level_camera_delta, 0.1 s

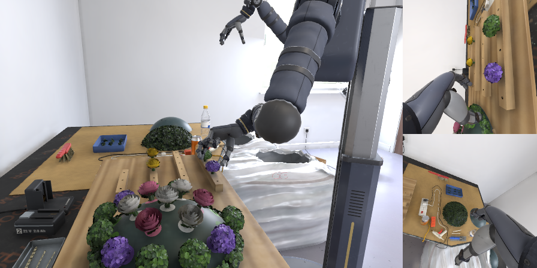R 160 -133 1440, 0 100 0, -93 0 37, 96, tips 15 -12 123, 21 106 124, 4 106 125, -13 107 122, -28 104 102. L 37 290 824, -43 75 -51, 83 10 -55, 69, tips 15 -5 124, 23 -88 126, 7 -89 126, -10 -40 66, -21 -39 60. Base. Camera 471, 0 24 97, 100 -1 0

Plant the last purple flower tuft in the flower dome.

R500500500 L504508543494508493499t500499500i500500500m500500500r500500500l500500500
